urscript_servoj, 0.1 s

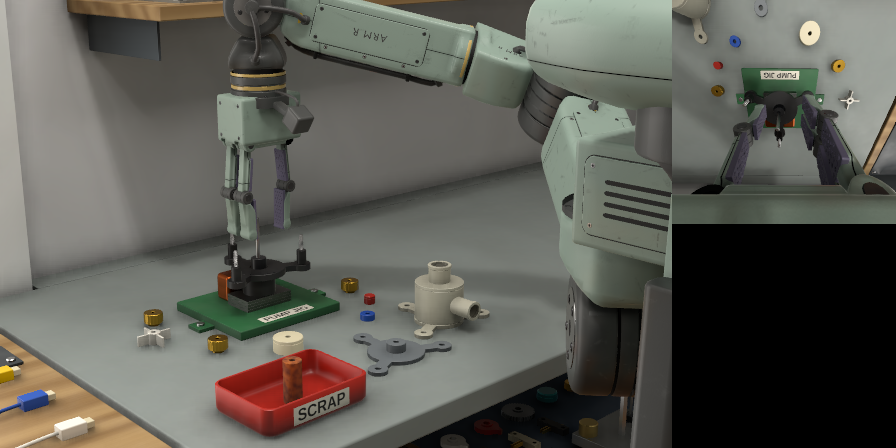R joints 48 112 -75 90 -68 104 -133, 730 8 126, 0 0 -100, 0 100 0, 45. Torso joints 561. Camera -213 703 444, 73 -63 -27, -65 -76 -1
servoj([0.8426, 1.9511, -1.3059, 1.5688, -1.1802, 1.8142, -2.3180])
rq_move(158)
set_torso([0.561])

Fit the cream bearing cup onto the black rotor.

servoj([0.8832, 1.9552, -1.2691, 1.6863, -1.1414, 1.8032, -2.2305])
